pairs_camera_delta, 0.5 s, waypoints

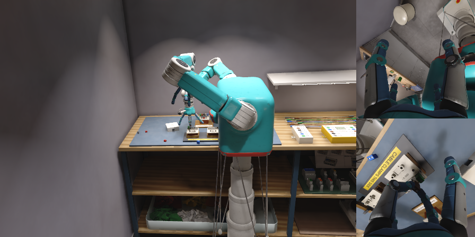R 84 34 1942, 9 92 38, 9 -39 92, 11, tips 0 -11 121, 76 0 122, 0 13 121, -85 0 118. L 47 -82 1383, 0 99 -13, 14 13 98, 126, tips 0 73 123, 73 0 123, 0 -73 123, -73 0 123. Base. Camera 864, -7 -93 -37

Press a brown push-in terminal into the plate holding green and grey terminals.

R: position x=+1 y=+21 z=+9 rotation rx=+0.3 ry=+0.1 rz=-0.1 grip=-11 thumb thumb_x=+0 thumb_y=+31 thumb_z=-28 index index_x=+1 index_y=+0 index_z=+0 middle middle_x=+0 middle_y=-42 middle_z=-49 ring ring_x=+0 ring_y=+0 ring_z=+0 | base forward=+0 left=+0 turn_left=+0.0
